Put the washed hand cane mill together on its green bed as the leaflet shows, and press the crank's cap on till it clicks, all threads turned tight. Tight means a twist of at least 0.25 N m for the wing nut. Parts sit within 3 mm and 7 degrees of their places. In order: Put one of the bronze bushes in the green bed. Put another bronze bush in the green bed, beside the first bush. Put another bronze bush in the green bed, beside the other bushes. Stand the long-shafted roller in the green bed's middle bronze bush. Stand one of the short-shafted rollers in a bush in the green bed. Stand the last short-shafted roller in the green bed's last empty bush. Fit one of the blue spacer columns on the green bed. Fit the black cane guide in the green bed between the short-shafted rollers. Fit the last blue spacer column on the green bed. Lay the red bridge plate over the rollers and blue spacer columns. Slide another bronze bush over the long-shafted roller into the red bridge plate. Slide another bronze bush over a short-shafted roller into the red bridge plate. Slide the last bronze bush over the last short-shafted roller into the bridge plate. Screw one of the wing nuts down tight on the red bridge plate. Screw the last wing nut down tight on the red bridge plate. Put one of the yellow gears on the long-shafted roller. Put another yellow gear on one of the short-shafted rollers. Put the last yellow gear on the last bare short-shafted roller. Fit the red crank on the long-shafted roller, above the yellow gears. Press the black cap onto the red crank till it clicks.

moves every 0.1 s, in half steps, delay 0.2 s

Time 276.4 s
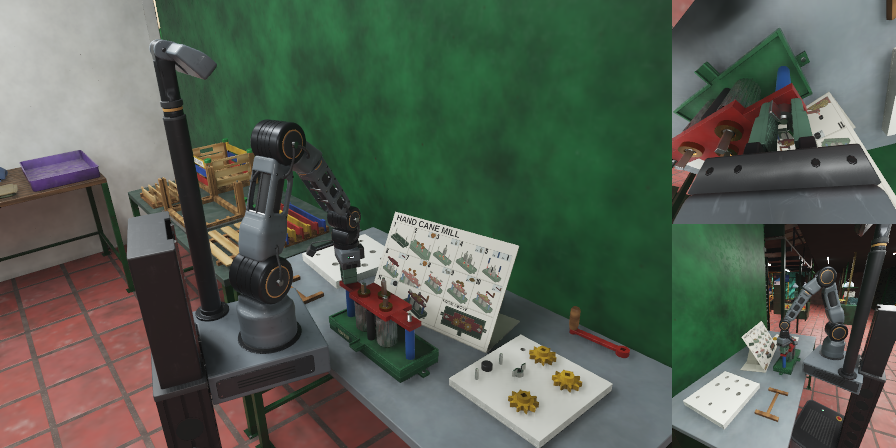C524 R497691588501600501487499599021e462575546

R501500498502616501500
R501498498502616501500
R501498498500616500500
R501498498500616500500
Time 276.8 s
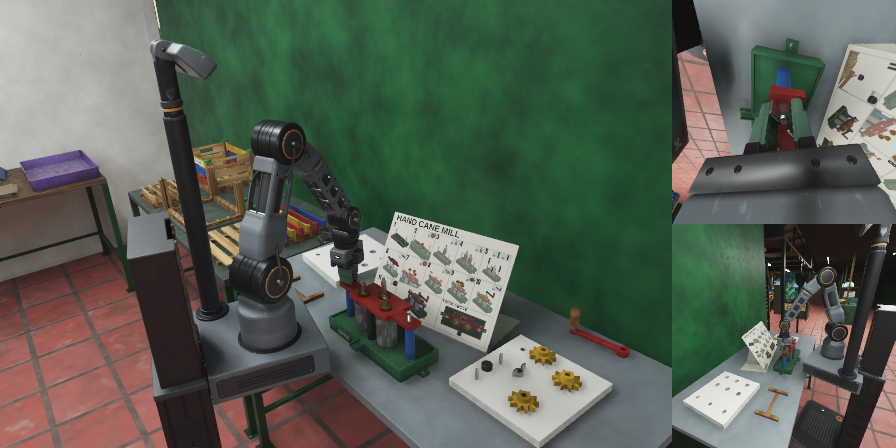C524 R497691588501600501564499576021e462575546

R501498498500616500500
R501498498500616500500
R501498498500614500500
R501498498500614500500
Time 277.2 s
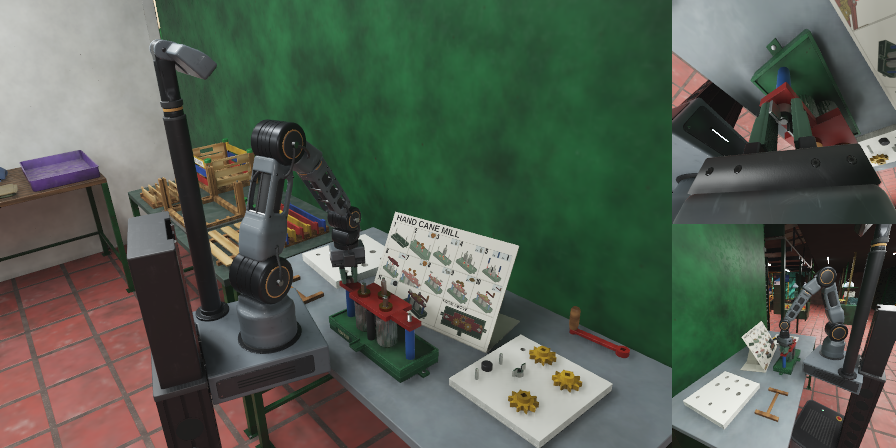C524 R497691588501600501600499503020e462575546

R501498498501616498500
R501498498501616498500
R501498498500616500500
R501498498500616500500
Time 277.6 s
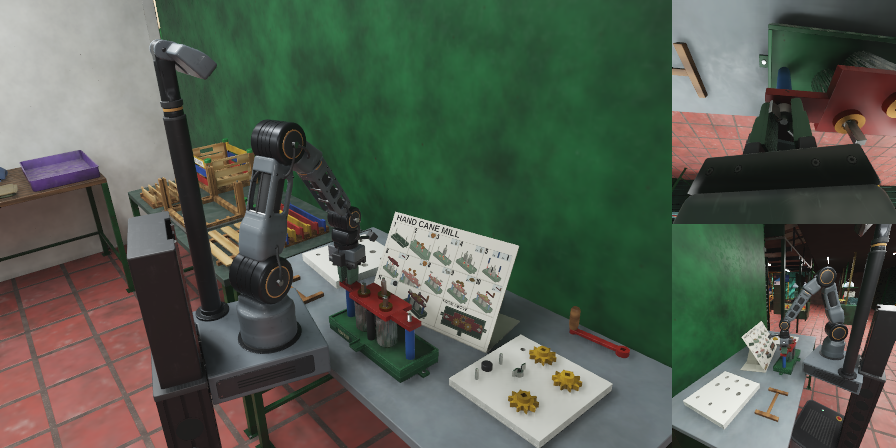C524 R497691588501600501570500429020e462575546

R501498498500616500500
R501498498502616501500
R501498498501616498500
R501498498500614500500
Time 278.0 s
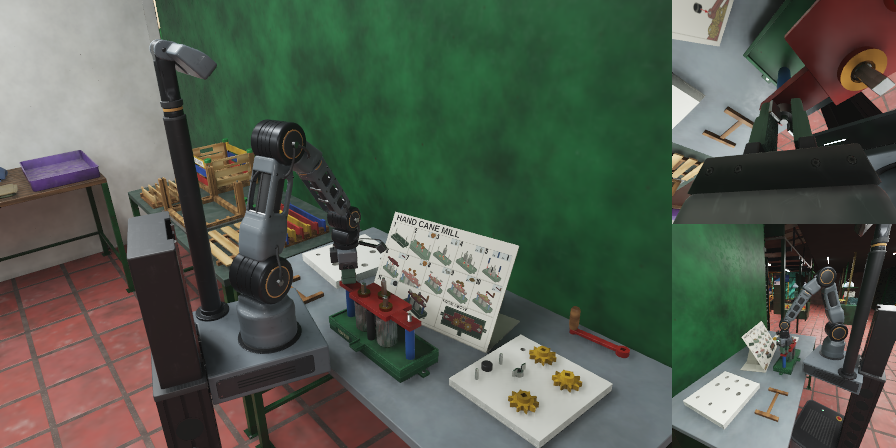C524 R497691588501600500494501400020e462575546

R501498498500614500500
R501498498500616500500
R501498498500616500500
R501498498500614500500
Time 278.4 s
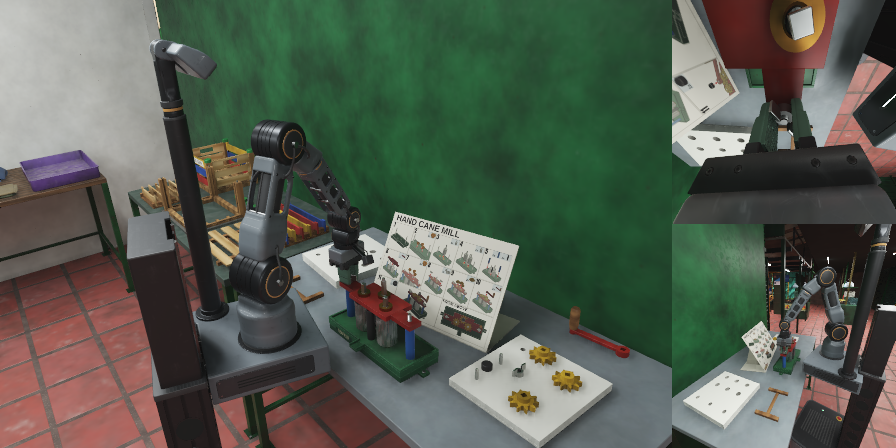C524 R497691588501600501422501437020e462575546

R501498498501614498500
R501498498501608498536
R501498498500570500500
hold
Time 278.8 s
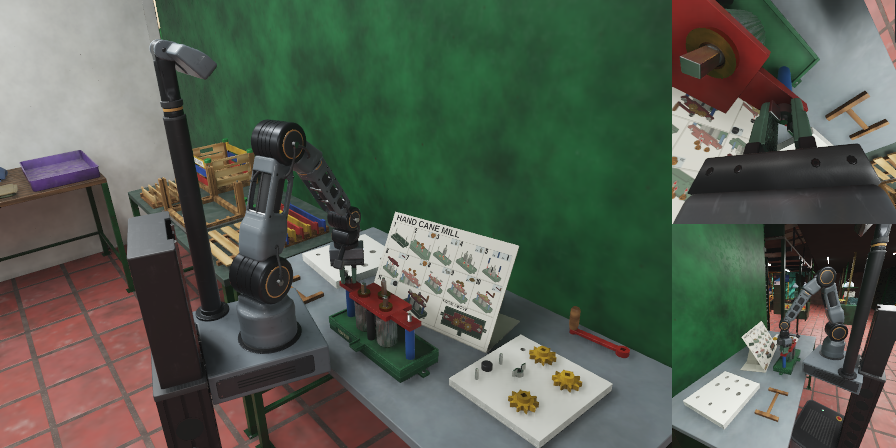C524 R497691588501600500401501515020e462575546

hold
R500498500501500498500
hold
R500500500
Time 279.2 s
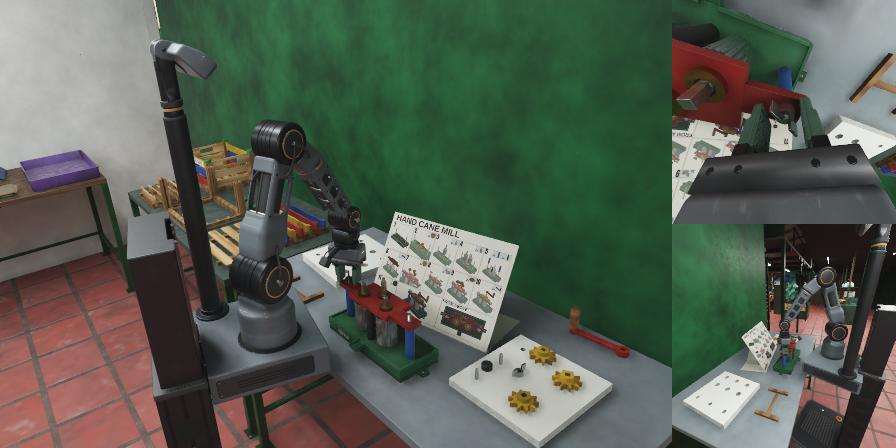C524 R497691588501600500411500545043e462575546

hold
R500500500500492500500
R500500500500456500500
R500500500500418500500
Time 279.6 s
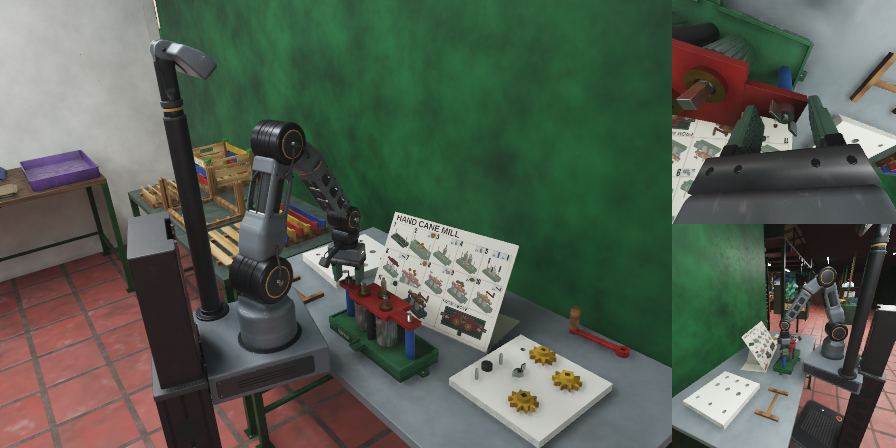C524 R497691588501600501411501545056e462575546

R500500500500398500500
R500500500500394500500
R501500498498394499500
R500500500498394499500
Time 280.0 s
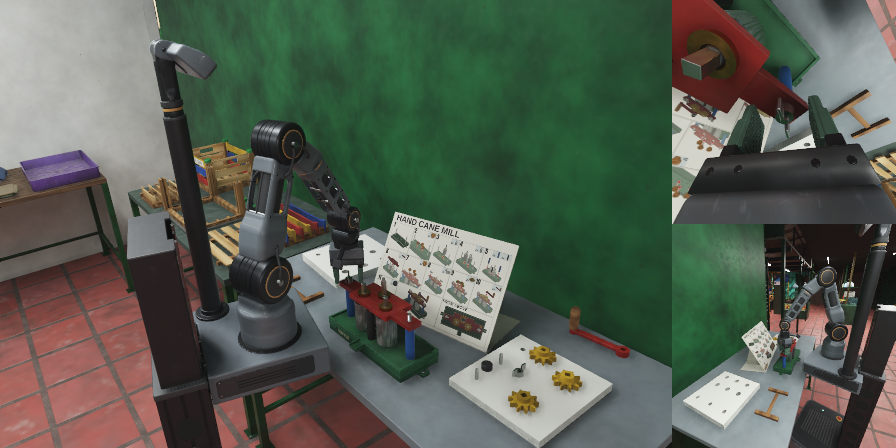C524 R497691588501600501400501497056e462575546

R500500500499394502500
R500500500499394502500
R500500500500394500500
R500500500500394500500
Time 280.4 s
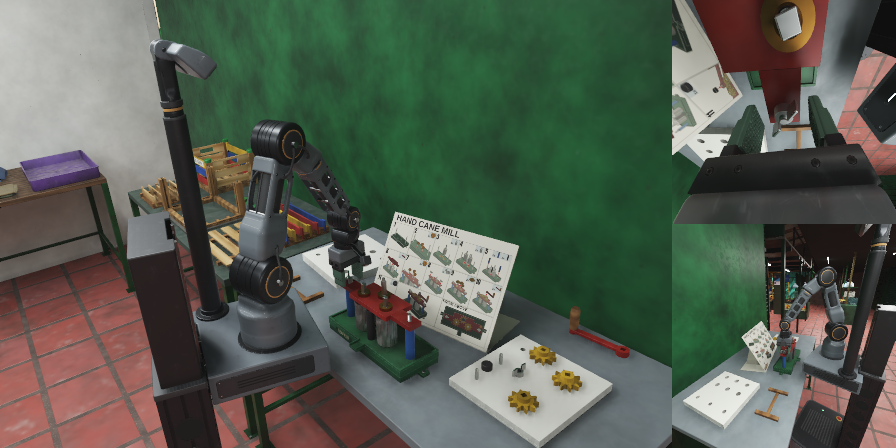C524 R497691588501600501431501428056e462575546

R500498500500394500500
R500500500498394499500
R500500500498394499500
R500500500500394500500
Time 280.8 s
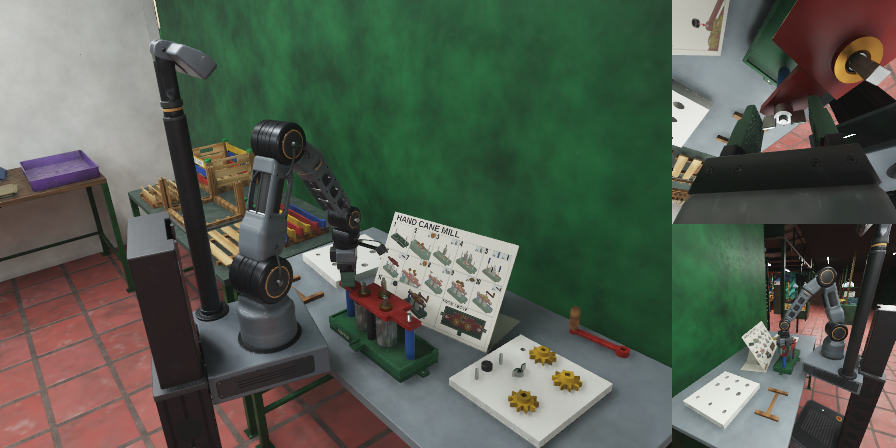C524 R497691588500600501501501400056e462575546

R501500498500394500500
R501500498500394500500
R500500500500394500500
R500500500500394500500
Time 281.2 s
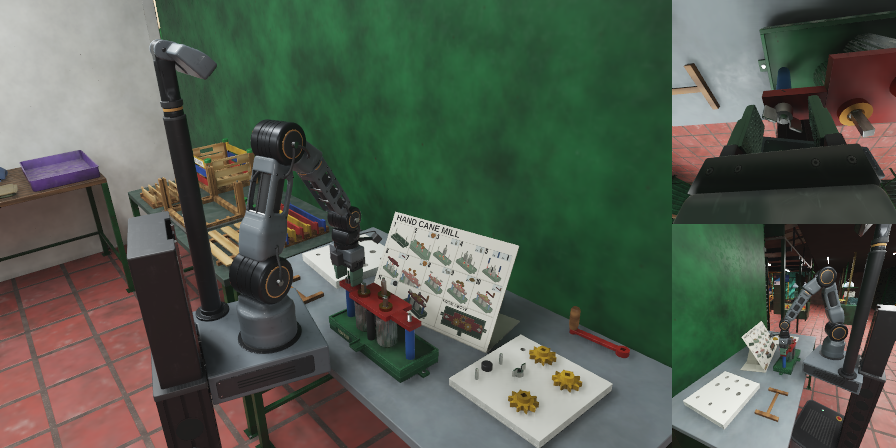C524 R497691588501600501571500429056e462575546

R500500500498394499500
R500500500498400499460
R500500500500434500460
R500500500500474500460
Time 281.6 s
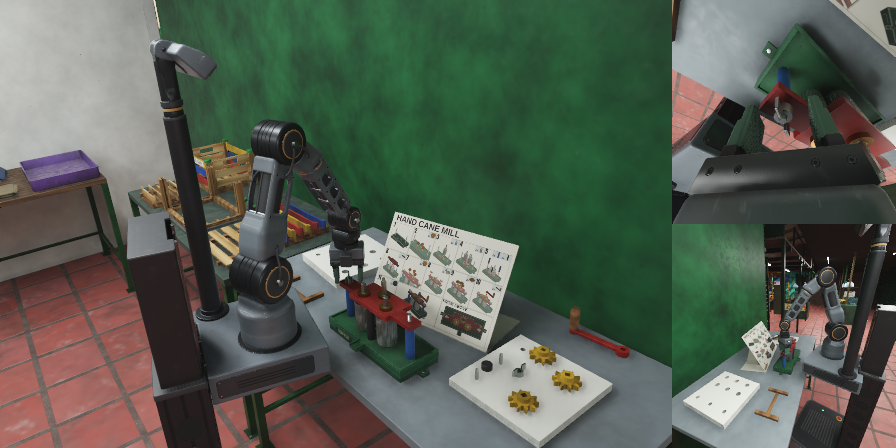C524 R497691588501600501600499499056e462575546

hold
R500498500500500500464
hold
hold
